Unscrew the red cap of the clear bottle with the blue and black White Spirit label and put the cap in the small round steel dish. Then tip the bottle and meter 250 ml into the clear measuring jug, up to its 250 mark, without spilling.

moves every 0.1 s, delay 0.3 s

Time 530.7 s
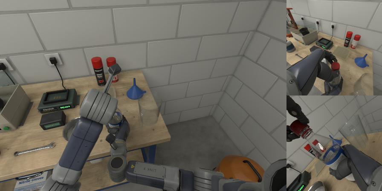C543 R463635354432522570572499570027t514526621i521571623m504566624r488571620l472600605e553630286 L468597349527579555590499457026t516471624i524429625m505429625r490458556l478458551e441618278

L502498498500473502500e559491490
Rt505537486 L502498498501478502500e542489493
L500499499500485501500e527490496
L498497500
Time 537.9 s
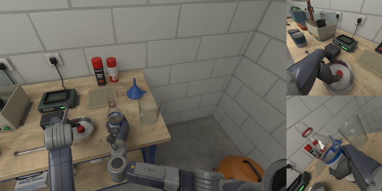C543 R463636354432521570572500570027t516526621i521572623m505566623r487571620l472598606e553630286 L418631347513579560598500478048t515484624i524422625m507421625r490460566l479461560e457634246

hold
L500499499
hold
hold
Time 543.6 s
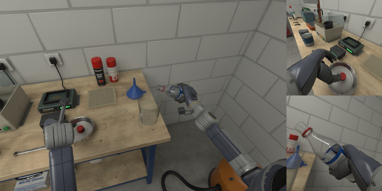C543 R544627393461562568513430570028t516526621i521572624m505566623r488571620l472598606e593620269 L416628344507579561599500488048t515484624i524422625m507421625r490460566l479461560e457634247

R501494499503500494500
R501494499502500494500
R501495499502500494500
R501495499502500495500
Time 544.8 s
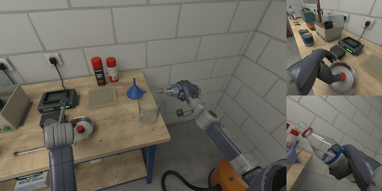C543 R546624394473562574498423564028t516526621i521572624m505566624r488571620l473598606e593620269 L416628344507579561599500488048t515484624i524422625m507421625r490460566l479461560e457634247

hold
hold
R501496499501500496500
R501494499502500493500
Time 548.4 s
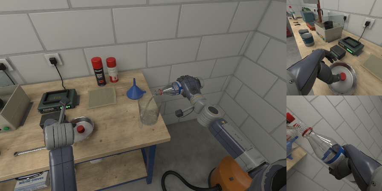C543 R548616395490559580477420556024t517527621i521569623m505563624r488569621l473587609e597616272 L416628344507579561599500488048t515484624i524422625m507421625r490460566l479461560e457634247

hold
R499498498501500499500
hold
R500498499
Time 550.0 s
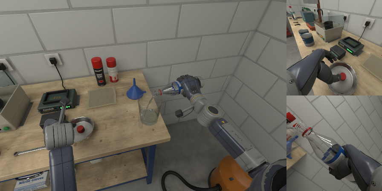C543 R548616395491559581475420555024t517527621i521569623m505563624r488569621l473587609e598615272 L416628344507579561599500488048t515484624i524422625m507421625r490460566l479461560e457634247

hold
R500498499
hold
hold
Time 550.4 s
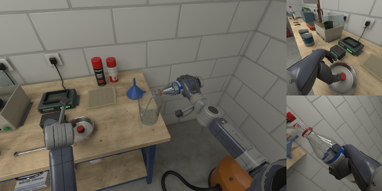C543 R548616395492559581475421555024t517527621i521569623m505563624r488569621l473587609e598615272 L416628344507579561599500488048t515484624i524422625m507421625r490460566l479461560e457634247

hold
hold
hold
R499499498500500501500
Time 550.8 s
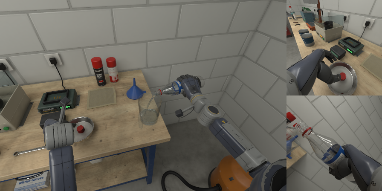C543 R548616395492559581475421555024t517527621i521569623m505563624r488569621l473587609e598615272 L416628344507579561599500488048t515484624i524422625m507421625r490460566l479461560e457634247

hold
hold
hold
hold
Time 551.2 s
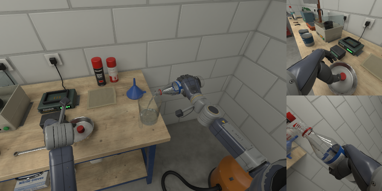C543 R548616395491559581475420555024t517527621i521569623m505563624r488569621l473587609e598615272 L416628344507579561599500488048t515484624i524422625m507421625r490460566l479461560e457634247

hold
R499499498
hold
hold
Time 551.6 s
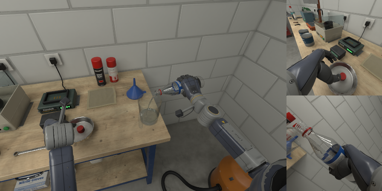C543 R548616395491559581475420555024t517527621i521569623m505563624r488569621l473587609e598615272 L416628344507579561599500488048t515484624i524422625m507421625r490460566l479461560e457634247

hold
hold
hold
hold
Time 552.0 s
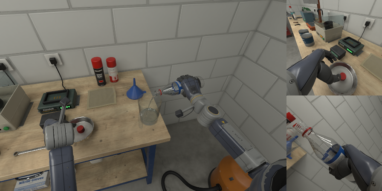C543 R548616395491559581475420555024t517527621i521569623m505563624r488569621l473587609e597616271 L416628344507579561599500488048t515484624i524422625m507421625r490460566l479461560e457634247

hold
R499501499499500502500
R499504499498500505500
R499506498497500507500
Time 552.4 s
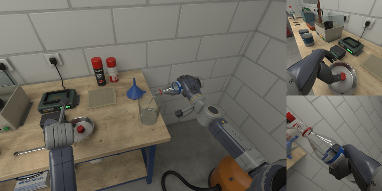C543 R548616395491559581475420555024t517527621i521569623m505563624r488569621l473587609e597616271 L416628344507579561599500488048t515484624i524422625m507421625r490460566l479461560e457634247

R498507497497500509500
R497509497496500510500
R497509498496500510500
R497508498496500509500
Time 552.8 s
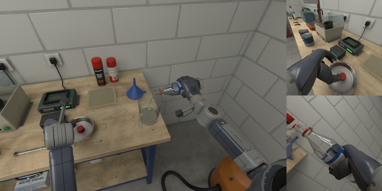C543 R548618395487560579481420557024t517527621i521569623m505563624r488569621l473587609e596617271 L416628344507579561599500488048t515484624i524422625m507421625r490460566l479461560e457634247

R497506497496500508500
R497504497497500506500
R498502498498500504500
R498500498
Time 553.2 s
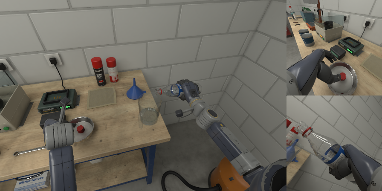C543 R546622395478562575493422562024t517527621i521569623m505563624r488569621l473587609e594619270 L416628344507579561599500488048t515484624i524422625m507421625r490460566l479461560e457634247

hold
hold
hold
hold
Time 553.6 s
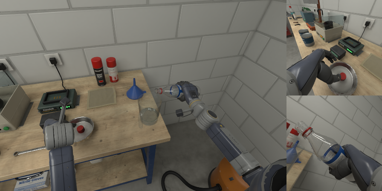C543 R546624394474563573498424565024t517527621i521569623m505563624r488569621l473587609e593620269 L416628344507579561599500488048t515484624i524422625m507421625r490460566l479461560e457634247

hold
hold
hold
hold
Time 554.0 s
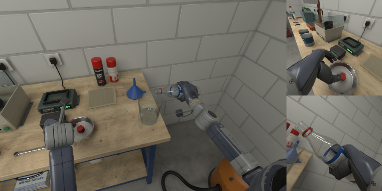C543 R545624394474563573498424565024t517527621i521569623m505563624r488569621l473587609e593620269 L416628344507579561599500488048t515484624i524422625m507421625r490460566l479461560e457634247

hold
hold
hold
hold
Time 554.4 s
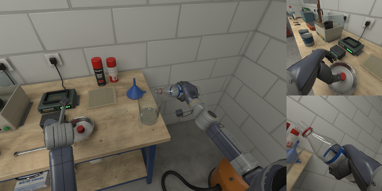C543 R545624394474563573498424565024t517527621i521569623m505563624r488569621l473587609e593620269 L416628344507579561599500488048t515484624i524422625m507421625r490460566l479461560e457634247

hold
hold
hold
hold
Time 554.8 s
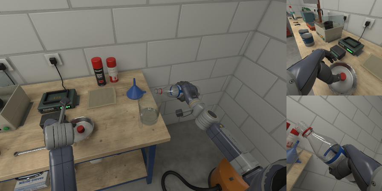C543 R545624394474563573498424565024t517527621i521569623m505563624r488569621l473587609e593620269 L416628344507579561599500488048t515484624i524422625m507421625r490460566l479461560e457634247

hold
hold
hold
hold
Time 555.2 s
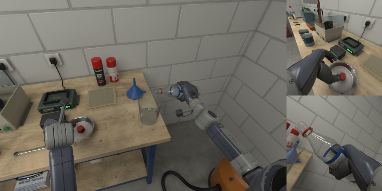C543 R545624394474563573498424565024t517527621i521569623m505563624r488569621l473587609e593620269 L416628344507579561599500488048t515484624i524422625m507421625r490460566l479461560e457634247

hold
hold
R499500498499500503500
R498501498498500506500
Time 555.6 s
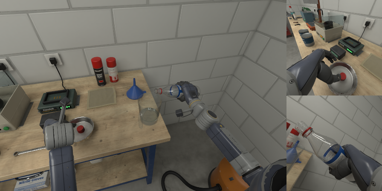C543 R545624394474563573498424565024t517527621i521569623m505563624r488569621l473587609e593620269 L416628344507579561599500488048t515484624i524422625m507421625r490460566l479461560e457634247

R497503498496500510500
R496505498495500513500
R496505497494500515500
R496503497494500515500
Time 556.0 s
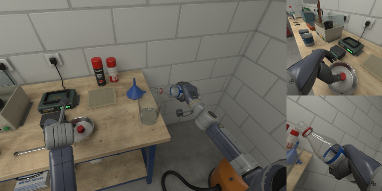C543 R545625394471563572502425566024t517527621i521569623m505563624r488569621l473587609e593620269 L416628344507579561599500488048t515484624i524422625m507421625r490460566l479461560e457634247

R497500497494500515500
R497497497493500516500
R497492497493500515500
R497487498494500515500
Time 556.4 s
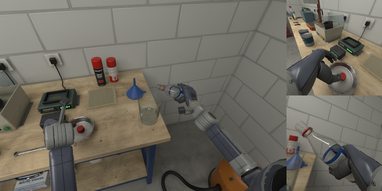C543 R543627393457560567518433572024t517527621i521569623m505563624r488569621l473587609e593620269 L416628344507579561599500488048t515484624i524422625m507421625r490460566l479461560e457634247

R497481498494500516500e514485508
R497475497494500515500e518480510
R496467497494500515500
R495461497494500515500
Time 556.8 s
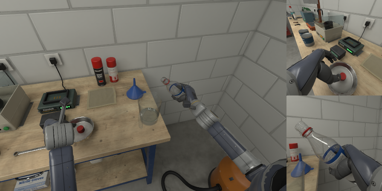C543 R541624392442554561533447578024t517527621i521569623m505563624r488569621l473587609e596617271 L416628344507579561599500488048t515484624i524422625m507421625r490460566l479461560e457634247

R492457495494500514500
R487457493494500514500
R476466488496502512500e495501511
R466477483497504509500e479521509
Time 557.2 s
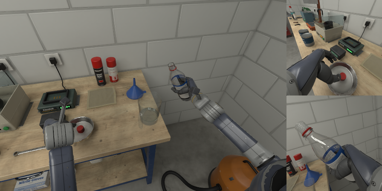C543 R539610392430544556544465583024t517527621i521569623m505563624r488569621l473587609e604607275 L416628344507579561599500488048t515484624i524422625m507421625r490460566l479461560e457634247

R459488480498505506500e468532508
R456494479499505504500e462534508
R456496479500505504500e460531508
R457497479500505504500e461524509
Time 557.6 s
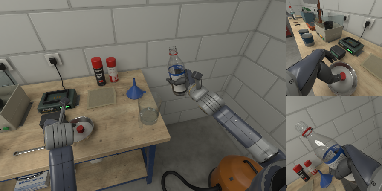C543 R529595387424535555552480583024t517527621i521569623m505563624r488569621l473587609e602607279 L416628344507579561599500488048t515484624i524422625m507421625r490460566l479461560e457634247

R457497478499505504500e462518511
R456497478499505504500e464512514
R456497479500505504500e466507517
R456497479500505504500e466503520
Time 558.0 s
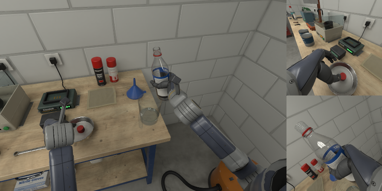C543 R511593378427530561559485579024t517527621i521569623m505563624r488569621l473587609e585621282 L416628344507579561599500488048t515484624i524422625m507421625r490460566l479461560e458634247

R456498479499505503500e465499523
R457497478499505504500e464495525
R456497478499504504500e462492524
R456499479499504504500e460491521 L500499499
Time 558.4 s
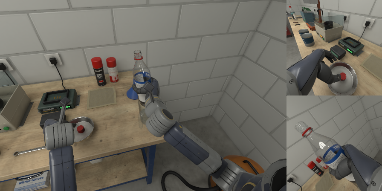C543 R491593369430526566566490574024t517527621i521569623m505563624r488569621l473587609e569625289 L416628344507579561599500488048t515484624i524422625m507421625r490460566l479461560e458634247

R460507480499504504500e463493513
R467517483499504503500e471497504
R479527488e485503495
R490534493e499508489
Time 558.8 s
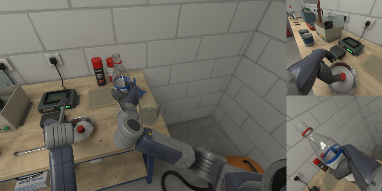C543 R472592361434523571572496569024t517527621i521568623m505563624r488569621l473587609e552622299 L416628344507579561599500488048t515484624i524422625m507421625r490460566l479461560e458634247

R497537497500500500500e506510486
R500537499e507509486
R501538499e508509487
R501538499e507508488
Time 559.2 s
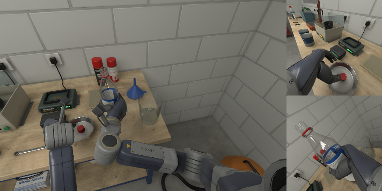C543 R462603356436522574575498566024t517527621i521568623m505563624r488569621l473587609e545623298 L417628344507579561599500488048t515484624i524422625m507421625r490460566l479461560e458634247

R500537499e505506489
R501534499e503504491
R501526499
R501517499
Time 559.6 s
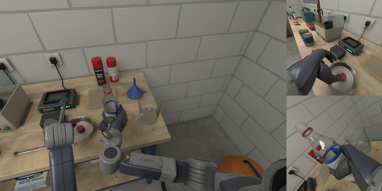C543 R462621356436521574575498566024t517527621i521568623m505563624r488569621l473587609e548627292 L416628344507579561599500488048t515484624i524422625m507421625r490460566l479461560e458634247

R500511498
R500508499
R500504499
hold
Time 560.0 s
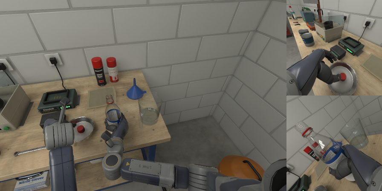C543 R462633356436521574575498566024t517527621i521568623m505563624r488569621l473587609e549629288 L416628344507579561599500488048t515484624i524422625m507421625r490460566l479461560e458634247

hold
hold
hold
hold
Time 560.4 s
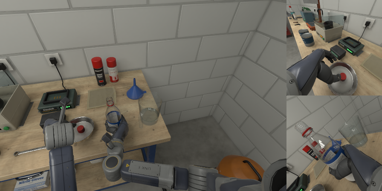C543 R462636356436522574575498566024t517527621i521568623m505563624r488569621l473587609e549629288 L416628344507579561599500488048t515484624i524422625m507421625r490460566l479461560e458634247

R502498499
hold
R501499499
hold
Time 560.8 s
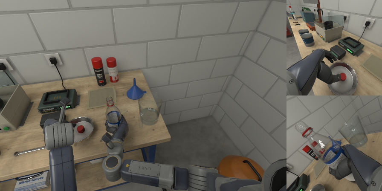C543 R462636356436522574575498566024t517527621i521568623m505563624r488569621l473587609e549629288 L416628344507579561599500488048t515484624i524422625m507421625r490460566l479461560e458634247

hold
R501500499t502525492i499488498m500494498r500497499l500498500
R502501498t501500500i500499500m500499500r500499500l500500501
R502500497t500499500i500501500m500501500r500502500l500502500
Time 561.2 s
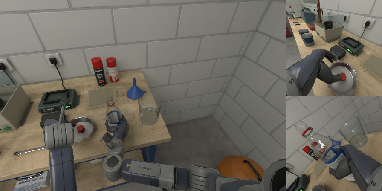C543 R462635356436522574575498566024t517527621i521568623m505563624r488569621l473587609e549629288 L416628344507579561599500488048t515484624i524422625m507421625r490460566l479461560e458634247

Rt500500499i501502500m500503500r500503500l501500500
R502498498t499502500i500503500m500505500r500505500l501501500
R502497498t498497501i500509501m500514500r500510500l501506498
R502497498500500501500t496486502i500521502m500522501r500517500l501513494
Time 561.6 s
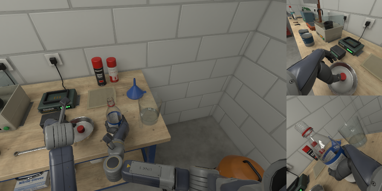C543 R463636355436522574575498566031t518520622i521570623m505563624r488569621l472590609e550630287 L416628344507579561599500488048t515484624i524422625m507421625r490460566l479461560e458634247

R502498497t496475501i500531500m500528501r500521501l501513494
R502499497t497469497i500533496m499528501r500524500l501511494
R502499497t499476495i500523494m499520500r500516500l499510494
R502499496i500504499r500510499l499504498
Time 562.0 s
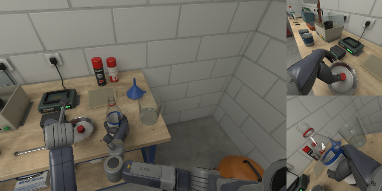C543 R463635355436521574575499566052t517512623i521582624m505577625r488581621l472595607e550630286 L416628344507579561599500488048t515484624i524422625m507421625r490460566l479461560e458634247

R502499496t501497498i500494503r500505500l499501500
R502499497t501502501i500494503
R503498496t501506502i500496501
R503498495t501508503i500497501
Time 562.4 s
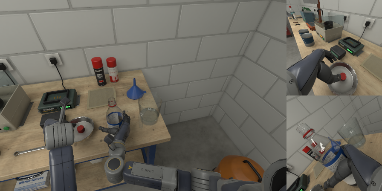C543 R464635354436521574575499566096t514481620i521612622m504605625r488604622l473605602e551630285 L416628344507579561599500488048t515484624i524422625m507421625r490460566l479461560e458634247

R503498494t501510503
R504498493t501510504
R505497492t501508503i500503499
R506497491t501506502i500504499
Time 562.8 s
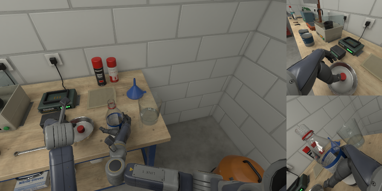C543 R465634353436521574575499566096t515485621i521602625m504606625r488607622l472603603e552631284 L416628344507579561599500488048t515484624i524422625m507421625r490460566l479461560e458634247

R507497489t501503501i500504499
R509496485t500496499i500502499
R511494481t499493498e509505481
R514490476t499493498e510506475
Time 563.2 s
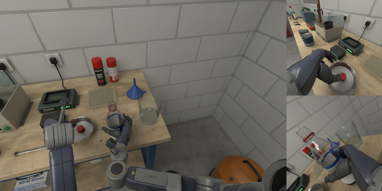C543 R467634349436521574575499566095t516495625i521604625m504606625r488607622l472603603e554632280 L416628344507579561599500488048t515484624i524422625m507421625r490460566l479461560e458634247

R516486472500499499500e514504478
R516479473498496498500e522496502
R517476477496492496500e529488523
R516477483495489493500
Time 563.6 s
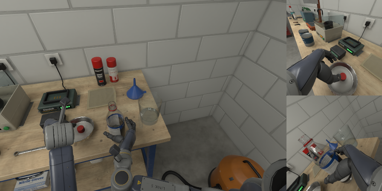C543 R472631341436521574575499566096t516490623i521602625m504606625r488607622l472603603e558635270 L416628344507579561599500488048t515484624i524422625m507421625r490460566l479461560e458634247

R514477488494488492500
R512475489493487493500
R511475489494487493500
R509479491495489493500
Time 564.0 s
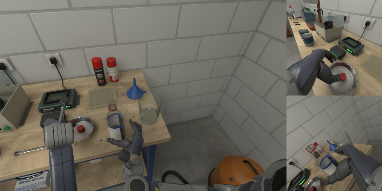C543 R479621331430529565568498574096t515488623i521602625m504606625r488607622l472603603e569631276 L416628344507579561599500488048t515484624i524422625m507421625r490460566l479461560e458634247

R507484493496492495500
R504490495498495498500
hold
hold
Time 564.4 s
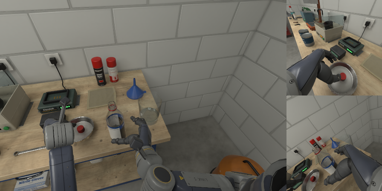C543 R483612326423543548552499585096t515488623i521602625m504606625r488607622l472603603e577626282 L416628344507579561599500488048t515484624i524422625m507421625r490460566l479461560e458634247

hold
hold
hold
R500500499
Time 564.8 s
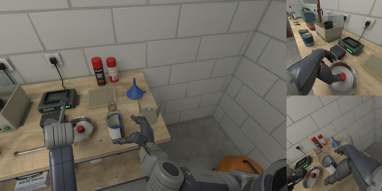C543 R484609325422545543549500587096t515488623i521602625m504606625r488607622l472603603e578625283 L416628344507579561599500488048t515484624i524422625m507421625r490460566l479461560e458634247

hold
R500500499
hold
hold
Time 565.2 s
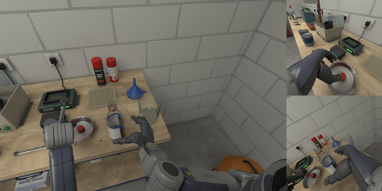C543 R484609325422545543549500587096t515488623i521602625m504606625r488607622l472603603e578625283 L416628344507579561599500488048t515484624i524422625m507421625r490460566l479461560e458634247

hold
hold
hold
hold
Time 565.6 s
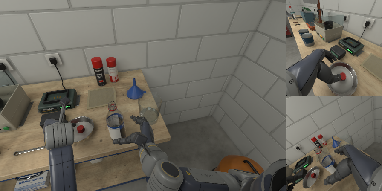C543 R484610325422545544549500587096t515488623i521602625m504606625r488607622l472603603e578625283 L416628344507579561599500488048t515484624i524422625m507421625r490460566l479461560e458634247

hold
hold
hold
hold
